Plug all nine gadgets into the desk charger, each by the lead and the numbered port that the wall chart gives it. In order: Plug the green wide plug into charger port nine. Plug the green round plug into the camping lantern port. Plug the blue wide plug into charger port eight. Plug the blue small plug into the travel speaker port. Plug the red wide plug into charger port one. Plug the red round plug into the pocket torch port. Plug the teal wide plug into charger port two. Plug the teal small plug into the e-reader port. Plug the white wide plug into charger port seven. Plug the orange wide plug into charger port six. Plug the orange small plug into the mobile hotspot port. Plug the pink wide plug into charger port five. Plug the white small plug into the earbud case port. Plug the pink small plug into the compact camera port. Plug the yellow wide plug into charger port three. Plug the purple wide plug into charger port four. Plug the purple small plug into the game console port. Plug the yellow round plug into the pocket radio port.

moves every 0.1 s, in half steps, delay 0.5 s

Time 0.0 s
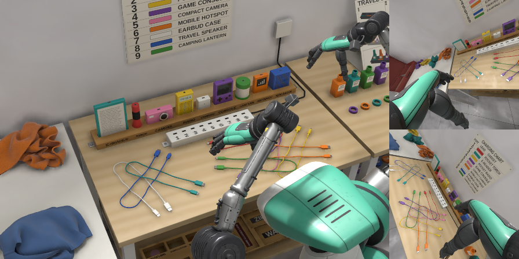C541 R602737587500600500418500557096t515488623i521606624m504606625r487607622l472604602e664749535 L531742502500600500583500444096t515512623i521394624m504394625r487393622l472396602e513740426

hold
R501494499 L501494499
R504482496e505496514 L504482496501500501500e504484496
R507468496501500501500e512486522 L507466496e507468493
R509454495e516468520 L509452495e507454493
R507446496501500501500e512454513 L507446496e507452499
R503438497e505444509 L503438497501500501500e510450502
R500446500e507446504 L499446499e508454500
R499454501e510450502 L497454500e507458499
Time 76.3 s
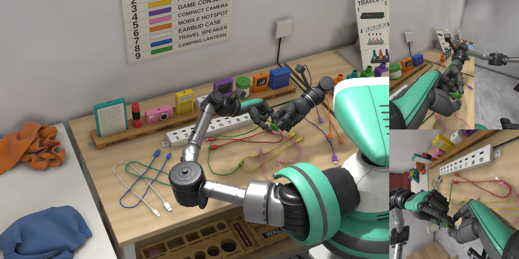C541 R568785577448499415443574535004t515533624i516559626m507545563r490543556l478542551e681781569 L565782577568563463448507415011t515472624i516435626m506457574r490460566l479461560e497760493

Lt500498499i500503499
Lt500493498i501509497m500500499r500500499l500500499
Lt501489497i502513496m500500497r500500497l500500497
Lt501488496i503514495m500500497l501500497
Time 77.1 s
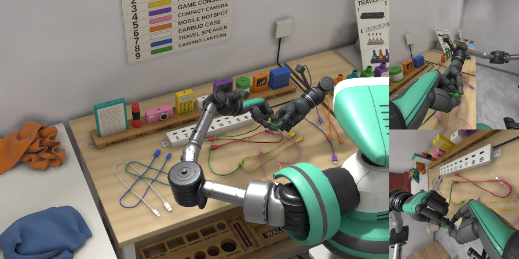C541 R568785577448499415443574535004t515533624i516559626m507545563r490543556l478542551e681781569 L566782577566567466448509415000t515464625i516444626m506457574r490460566l479461560e497759492

hold
Rt503509498i501493498 Lm500500497r500499497l500500498
Rt501502500i500498500
Rt500499500i500501500 Lm500500497r500499497l500499498
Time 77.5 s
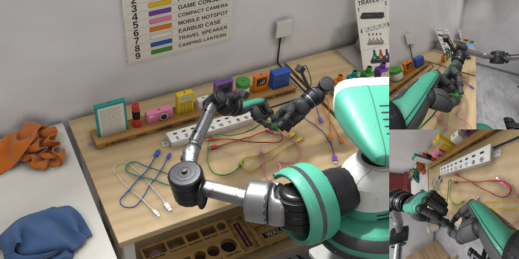C541 R568785577448499415443574535005t515532624i516558626m507545563r490543556l478542551e681781569 L565782577566567466448508415000t515464624i517445626m506456569r490460562l479460556e497759492

Rt500499500i500502500 Lt501489497i501512496m500499498
Rt500499499i500502499 Lt501492498i500509497r500499499l500499499
Rt501498500i500503500 L500500500t501494499i500508498m500500501r500499501l500499500
Rt501494500i499509500m500500502r500499502l500499501 Lm500500503l500500501
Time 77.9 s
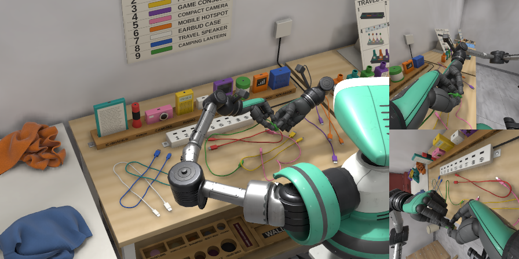C541 R568785577448499415443574535005t515532624i516558626m507545563r490543556l478542551e681781569 L566782577566567466448508415000t515464624i518445626m506456566r490460559l479460554e497759492

Ri499507500m500498506r500497503l501498505 Lr500500502l501501502
Rt500498500i499504499m500499504r500498506l500499503 Lt501493498m500500503
Rt500502500m500499506r500499504l501499505
Rm500500505l501499504
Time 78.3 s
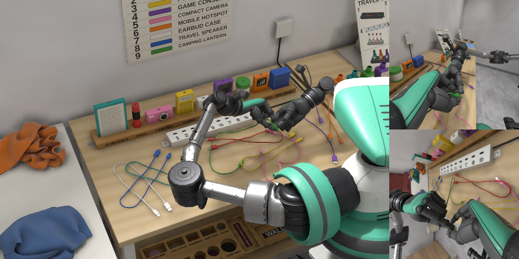C541 R568785577448499415443574535008t514530625i516560626m507545563r490543556l478542551e681781569 L566782577566567466448508415000t515464624i517445626m506455563r490459557l478459552e497759492

Rm499500505r500500502
Rr500500502
Rm500500502r500500502l500500501
Rr500500502l500500501
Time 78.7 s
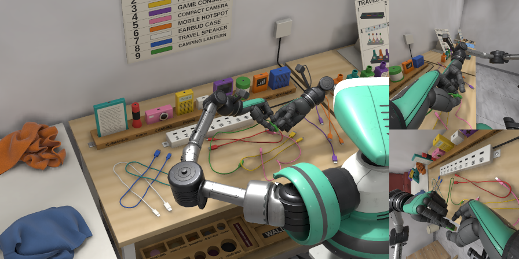C541 R568785577448499415443574535016t515525625i515567626m507544567r490540560l478540555e681781569 L566782577566567466448508415000t514465625i517445627m506456566r490458559l479460553e497759492

R504502502m500500501r500500502
R510506502
R517510503
R522512509 L499500501501498501500
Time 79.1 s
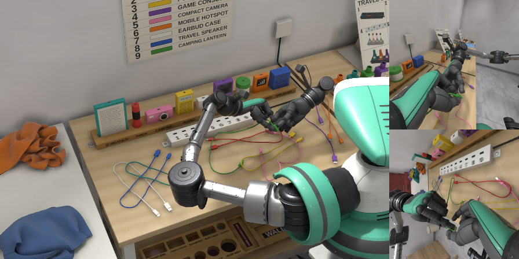C541 R568785577448499415443574535014t515527625i515567625m506543573r490540564l479539559e681781569 L566782577566567466448508415000t514465625i517445627m506456567r490458559l479460554e497759492

R533514521 L498500507500494506500
R543514534 L494502517500488511500
R545510543506498500500 L492506529499480517500e497472506
R541504544513498499500 L490508542499472525500
R534500537523496498500 L487510553499464534500
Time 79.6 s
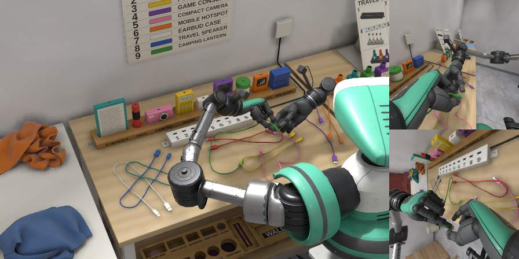C541 R570787578448499415443574535014t515527625i515567625m506543574r490540566l478539559e683781568 L566782577566567466448508415000t514465625i517445627m506456567r490458559l479460554e497759492

R526492528530494497500 L484510559500460538500t501492498i501508497r500500501l500500501
R518488516538492497500 L482512563500458538500t501491498i501509497
R510484507544492497500 L483512564500458538500t501490497i501510496m500500499r499500500l500499500
R506484503545490496500 L483514564499456540500t502489497i502511496m500500498r499500498l500499499
